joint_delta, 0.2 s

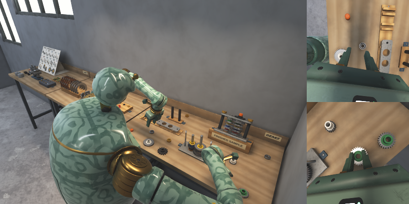R joints 73 51 -81 112 69 -91 -80, 544 -243 875, 50 -7 -86, -14 -99 0, 22. L joints 110 42 -109 121 132 -118 39, 396 236 950, -8 34 -94, 98 21 -1, 41. Torso joints 297. Base. Camera -52 -618 1648, 42 76 -49, 87 -49 -2

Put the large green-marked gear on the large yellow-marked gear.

R521504507514533474507479 L500500500501500500500500 B500500500
